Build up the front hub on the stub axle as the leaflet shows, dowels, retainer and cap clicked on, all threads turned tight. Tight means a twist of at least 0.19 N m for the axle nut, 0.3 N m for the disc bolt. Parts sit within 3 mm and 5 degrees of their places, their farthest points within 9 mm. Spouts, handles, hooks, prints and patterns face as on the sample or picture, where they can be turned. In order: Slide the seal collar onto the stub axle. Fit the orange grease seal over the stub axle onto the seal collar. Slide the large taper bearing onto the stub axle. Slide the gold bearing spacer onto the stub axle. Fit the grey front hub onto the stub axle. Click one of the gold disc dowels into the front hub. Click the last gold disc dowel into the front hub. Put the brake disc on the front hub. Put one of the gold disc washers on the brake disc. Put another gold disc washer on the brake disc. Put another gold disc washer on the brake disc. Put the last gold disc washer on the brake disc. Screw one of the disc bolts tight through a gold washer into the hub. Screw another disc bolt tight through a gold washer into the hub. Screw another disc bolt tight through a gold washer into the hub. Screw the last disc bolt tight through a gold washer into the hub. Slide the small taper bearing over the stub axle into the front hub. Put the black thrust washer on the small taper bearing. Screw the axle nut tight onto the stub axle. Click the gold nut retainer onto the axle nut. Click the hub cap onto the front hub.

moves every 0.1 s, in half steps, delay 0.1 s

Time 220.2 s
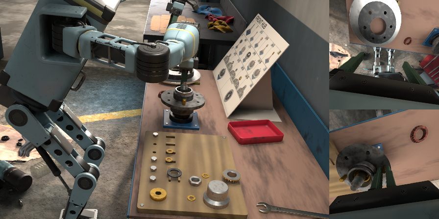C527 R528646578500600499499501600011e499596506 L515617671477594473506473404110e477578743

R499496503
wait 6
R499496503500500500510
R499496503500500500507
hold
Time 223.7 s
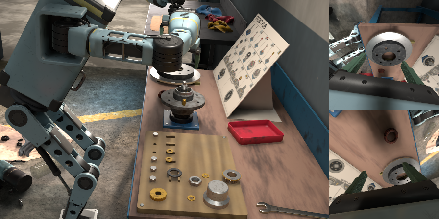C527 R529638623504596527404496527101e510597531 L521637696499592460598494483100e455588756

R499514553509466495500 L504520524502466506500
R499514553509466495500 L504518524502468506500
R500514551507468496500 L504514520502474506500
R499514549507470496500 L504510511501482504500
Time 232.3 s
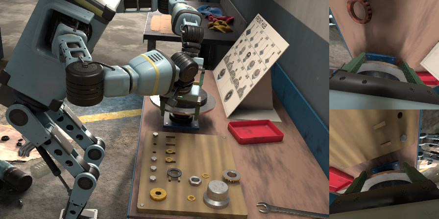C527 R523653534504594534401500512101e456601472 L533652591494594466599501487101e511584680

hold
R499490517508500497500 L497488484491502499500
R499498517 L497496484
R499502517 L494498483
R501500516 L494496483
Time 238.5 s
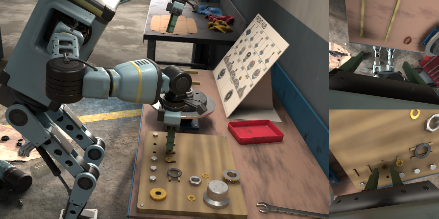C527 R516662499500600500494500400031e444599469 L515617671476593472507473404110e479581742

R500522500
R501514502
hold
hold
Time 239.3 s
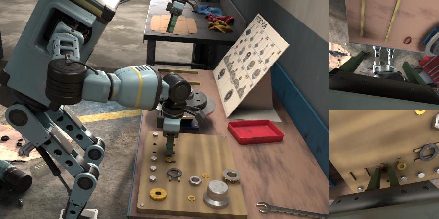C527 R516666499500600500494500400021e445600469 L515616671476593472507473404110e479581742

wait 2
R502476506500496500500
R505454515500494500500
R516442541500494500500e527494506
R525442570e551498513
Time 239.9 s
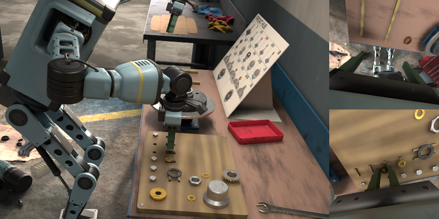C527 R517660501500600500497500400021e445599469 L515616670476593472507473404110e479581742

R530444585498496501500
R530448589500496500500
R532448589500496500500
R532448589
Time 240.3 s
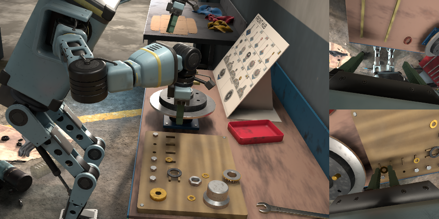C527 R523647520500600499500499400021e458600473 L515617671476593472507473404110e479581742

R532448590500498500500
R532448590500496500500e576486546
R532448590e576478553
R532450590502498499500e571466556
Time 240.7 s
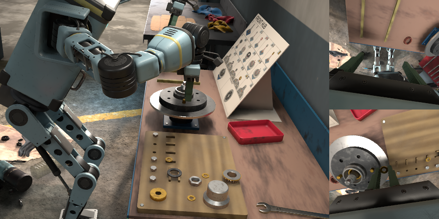C527 R531635539501600499502499400021e476599483 L515616671476593472507473404110e479581742

R530464591502496499500e567464562
R530482591e558466561
R531516587500496500500e551486559
R528540579e544506555
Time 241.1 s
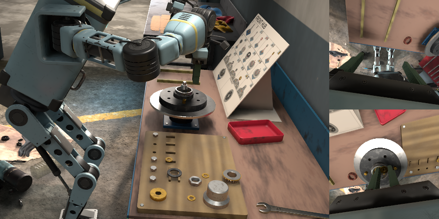C527 R537630559501600499504499400021e491591496 L515617671476593472507473404110e479581742

R521546558
R514540535 L500500500
R505522515
hold
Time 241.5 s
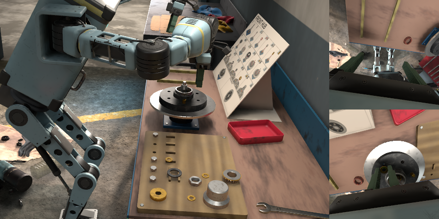C527 R541638570500600499505499400021e498594505 L515617671476593472507473404110e479581742

R500500500
R500500500500498500500
hold
hold
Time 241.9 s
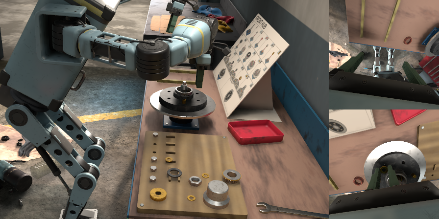C527 R541639570501600499506499400021e499594506 L515617671476593472507473404110e479581742

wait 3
R497510499
R495520497
R497526499
R500526500
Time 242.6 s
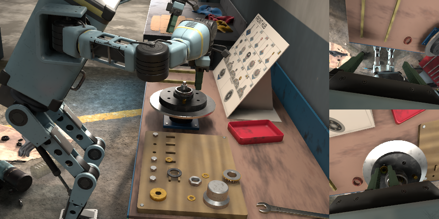C527 R541641570501600499506499400021e498595505 L515617671476593472507473404110e479581742

R500524500
R500518500
R500510500
hold
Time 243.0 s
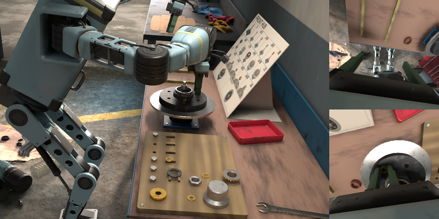C527 R541646570501600499506499400021e498598505 L515617671476593472507473404110e479581742

hold
R500502500500500500510
R500502500500500500507
hold
hold
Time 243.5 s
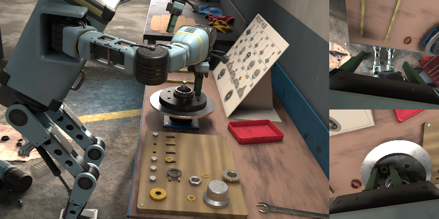C527 R541646570501600499506499400029e498598505 L515617671476593472507473404110e479581742

hold
hold
R499478498
R498454494500498500507
R493436473
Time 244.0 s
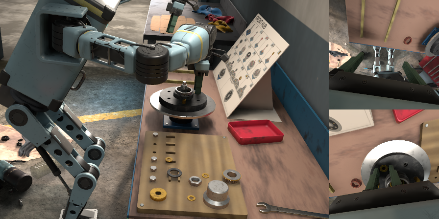C527 R541643570501600499506499400028e498597505 L515617671476593472507473404110e479582742

R484434446500500500500
R477446423500504500500
R472464410500506500500
R470494404500506500500e439494436
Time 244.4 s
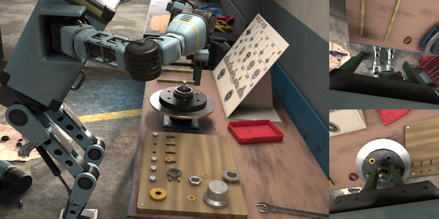C527 R537630557501600499505499400035e492592497 L515617671476593472507473404110e479581742

R470520404501506502500
R470536404501506502500
R473540406500504500500
R473542406498504501500
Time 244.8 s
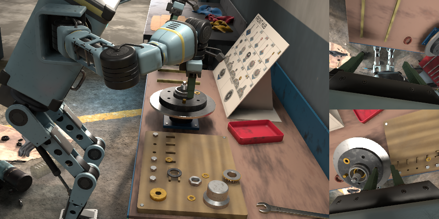C527 R530635536500600500500500400035e477593483 L515617671476593472507473404110e478581743

R471542406498506501500
R471542406500506500500
R473540406500506500500
R473540406
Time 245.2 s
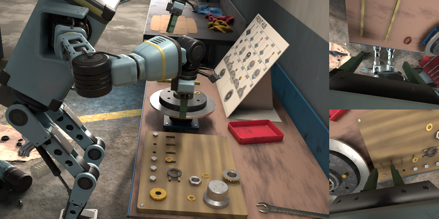C527 R524644515500600500497500400035e461596474 L515617671476593472507473404110e478581743

R472542408500504500500
R472540410500506500500
R474536416498506501500
R480530433498504501500
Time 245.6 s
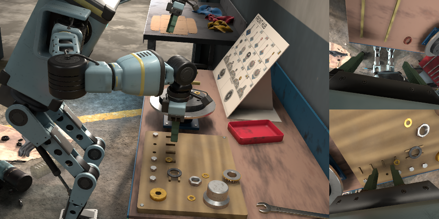C527 R518653495500600500493500400035e446596469 L515617671476593472507473404110e478581743

R487522454500502500500
R492510477
R497502492
R500500500
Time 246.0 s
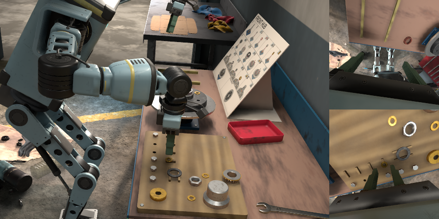C527 R516657487500600500492500400035e440596468 L515617671476593472507473404110e478581743

hold
hold
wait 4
R500516500500500500496
R500532500
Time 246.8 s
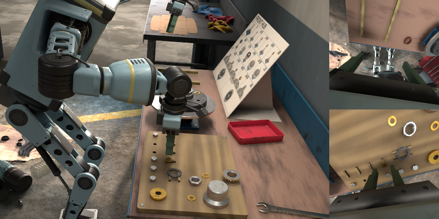C527 R516657487500600500491500400034e440596468 L515617671476593472507473404110e479581742

R500538500
R500534500
R500522500
R500514500
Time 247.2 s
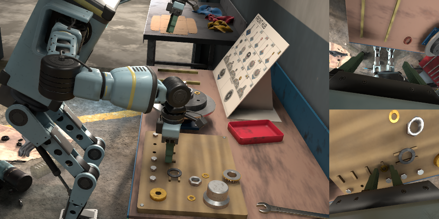C527 R516665487500600500491500400031e441597469 L515617671476593472507473404110e479581742

hold
hold
R500500500500502500486
hold
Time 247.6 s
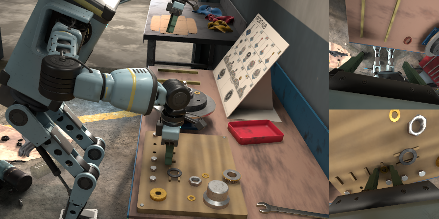C527 R516666487500600500491500400031e441597469 L515617671476593472507473404110e479581742

hold
hold
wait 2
R501476508500496500500
R500454519500494500500
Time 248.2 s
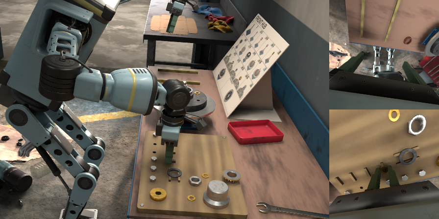C527 R516666487499600500491500400021e441597469 L515617671476593472507473404110e479581742

R499448549500496500500
R499452578500498500500
R501456597
R500460601e542496507
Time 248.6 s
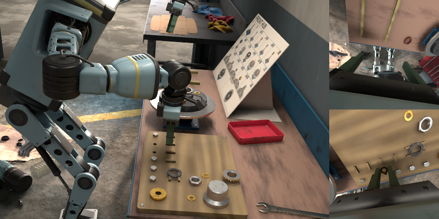C527 R516654500500600500494500400021e443596469 L515617671476593472507473404110e479581742

R500462601
R500460601
R498462602
R500462601
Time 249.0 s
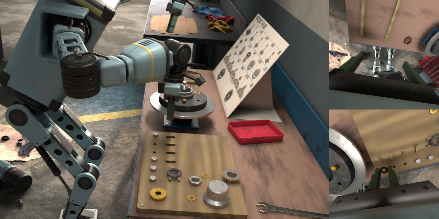C527 R515646522500600499494499400021e454596471 L515617671476593472507473404110e479581742

R500462601e574492532
R501462603e579486541
R501466603e582484551
R499474606
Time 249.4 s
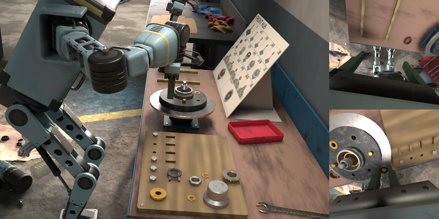C527 R515637544501600499494499400021e470594479 L515616671476593472507473404110e479581742

R499492604
R501506597
R499518574
R499522549
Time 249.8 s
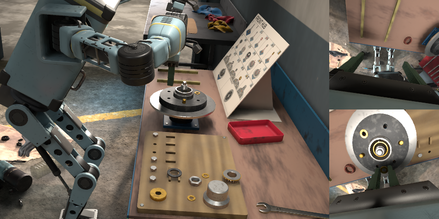C527 R515636566501600499494499400021e487593492 L515617671476593472507473404110e479581742

R499514523
R500506506
hold
hold
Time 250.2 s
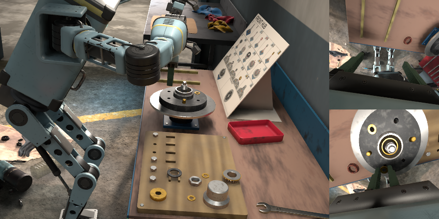C527 R515639570501600499494499400021e492595497 L515617671476593472507473404110e479581742

hold
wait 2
R499510498
R497520499
R497524499
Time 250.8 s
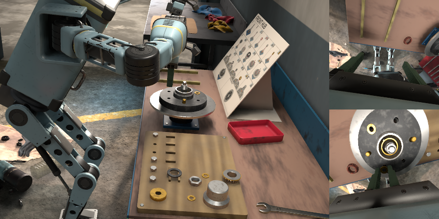C527 R515640570500600499494500400021e492595496 L515617671476593472507473404110e479581742

R500524500
R500522500
R500518500
R500510500
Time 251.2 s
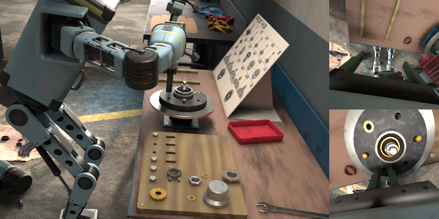C527 R514645570501600500494500400021e491598496 L515617671476593472507473404110e479581742

hold
hold
R500502500500500500510
R500502500500500500507
hold
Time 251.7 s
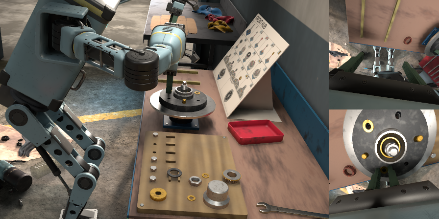C527 R514646570501600500494500400021e491599496 L515617671476593472507473404110e479581742

hold
hold
hold
R501478497500502500500e499482498
R501454491500506500507
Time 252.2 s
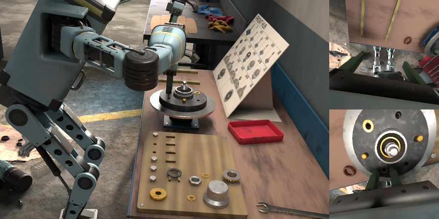C527 R514646570501600499494500400028e491599496 L515617671476593472507473404110e479581742

R506442479500516500500
R511442463500524500500
R516442448500530500500
R517450437500534500500
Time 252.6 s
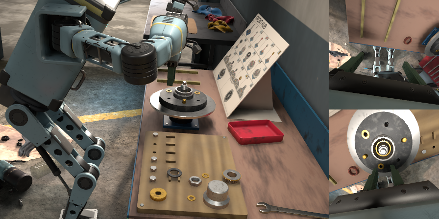C527 R516635566501600499483499402035e489593493 L515617671476593472507473404110e479581742

R518474429500534500500
R520500422500534500500
R523520418500534500500
R525530416500536500500e453510465
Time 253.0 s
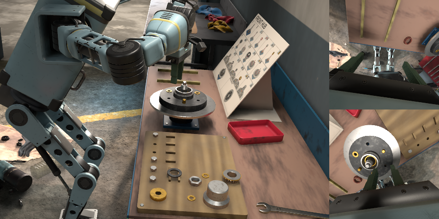C527 R520629550500600499458500409035e480591485 L515617671476593472507473404110e478581743

R523534417498536501500e456506470
R523532417498536501500e460508475
R523530417499536498500e458508476
R525534416499536498500
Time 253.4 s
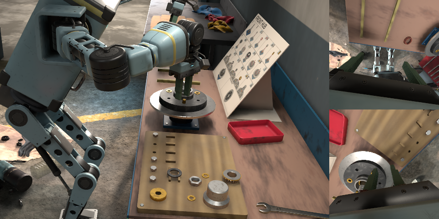C527 R525635532500600499435499424035e470593479 L515616671476593472507473404110e479582742

R523534417500536500500
R523532418500536500500
R523532417500536500500
R523532417500536500500
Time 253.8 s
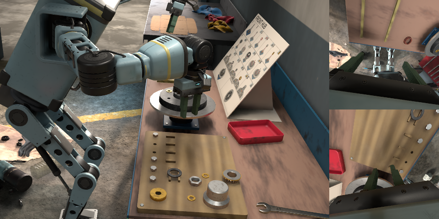C527 R531643514500600499417500445035e463595475 L515617671476593472507473404110e479581742

R523532417497536499500
R525532416497534499500
R523532417500534500500
R523532418500536500500
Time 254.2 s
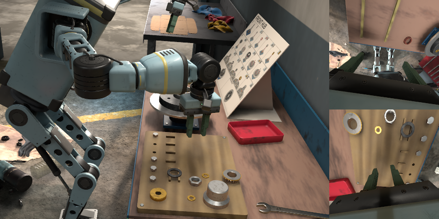C527 R536650495500600499405499469035e461597474 L515617671476593472507473404110e479581742

R524530420499536498500
R522528425499532498500e515500506
R516522440498526501500
R511514458498518501500
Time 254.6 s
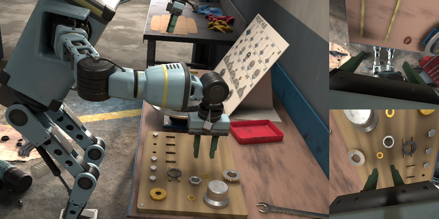C527 R541657478499600500400499495035e463598475 L515617671476593472507473404110e479582742

R506508481499508498500
R502502493499502498500
R500500500
hold
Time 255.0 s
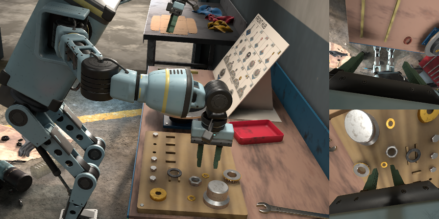C527 R543659472500600500400500504035e465599476 L515617671476593472507473404110e479582742

hold
R500500500
hold
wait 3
R500516500500500500496
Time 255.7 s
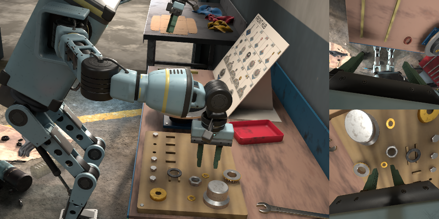C527 R543659472500600499400500504035e465599476 L515617671476593472507473404110e479582742

R500532500
R500538500
R500534500
R500524500
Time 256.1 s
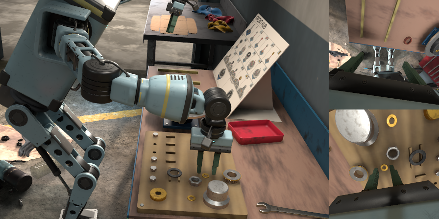C527 R543665472500600499400500504031e465601476 L515617671476593472507473404110e479582742

R500512500
R500504500
R500502500
R500502500500500500486
hold
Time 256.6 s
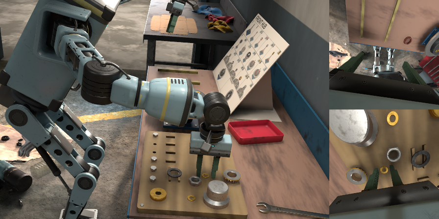C527 R543668472500600500400500504031e465602477 L515617671476593472507473404110e479582742

hold
hold
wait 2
R499478504500496500500
R501456515500490500500
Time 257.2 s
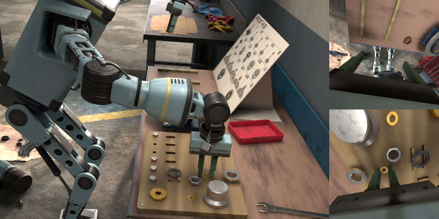C527 R542667472499600499400499503021e465602477 L515617671476593472507473404110e479582742

R501448542500484500500
R500452570500482500500
R498458589500482500500
R497468600501480502500
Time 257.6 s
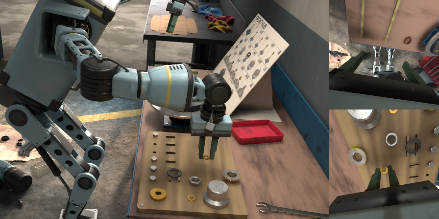C527 R542656483500600499400500491021e465599476 L515617671476593472507473404110e479582742

R499472604501480502500
R501470603500482500500
R501470603502482499500e528488516
R499472604503482501500
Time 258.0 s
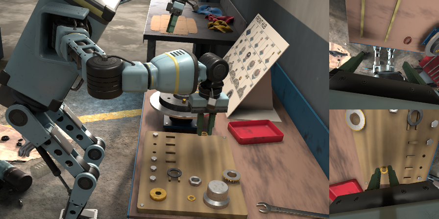C527 R542650506500600498403500477021e468598478 L515617671476593472507473404110e479582742

R499472604501482502500
R499474604500482500500
R499472604500480500500
R499474604500480500500
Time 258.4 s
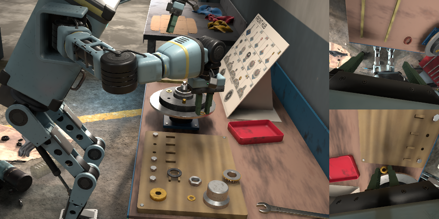C527 R541644529500600499407500464021e477596483 L515617671476593472507473404110e479581742

R500478601502484499500e550488542
R500484595502486499500
R500488576500490500500
R499490553500492500500
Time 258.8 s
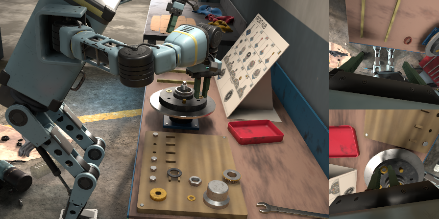C527 R541639550500600499412500453021e487594492 L515617671476593472507473404110e479582742

R501496527
hold
R500500500
hold
hold
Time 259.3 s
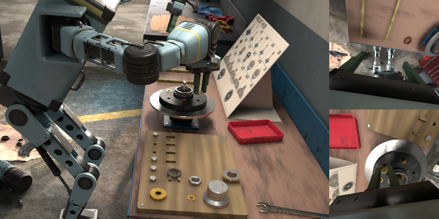C527 R541638555501600499413500450021e491594496 L515617671476593472507473404110e479582742

hold
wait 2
R498512501
R497522499
R497526499
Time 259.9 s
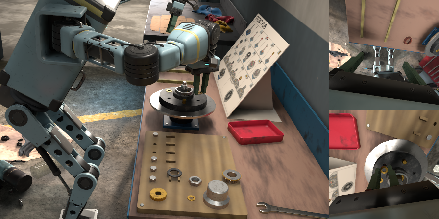C527 R541640555501600499413500450021e491594496 L515617671476593472507473404110e479582742

R498526501
R500524500
R502518499
R500510500
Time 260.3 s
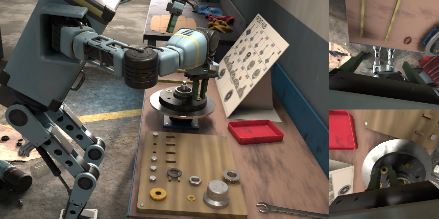C527 R541645555501600499413500450021e491597495 L515617671476593472507473404110e479582742

hold
hold
hold
R500500500500500500510
R500500500500500500507
